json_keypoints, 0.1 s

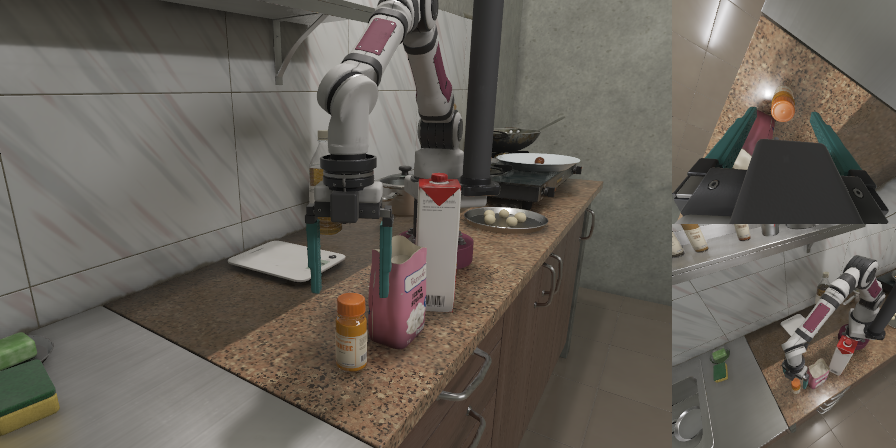R 267 387 922, 0 0 -100, 94 -33 0, 80. Camera 361 928 1168, -14 -95 -28, -99 15 -2
{"arm": {"points": [267.0, 387.5, 1042.2, 219.7, 403.6, 922.3, 313.7, 370.9, 922.2]}}

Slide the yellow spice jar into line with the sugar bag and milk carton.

{"arm": {"points": [266.9, 388.4, 1014.8, 219.6, 404.7, 894.8, 314.0, 371.8, 894.7]}}
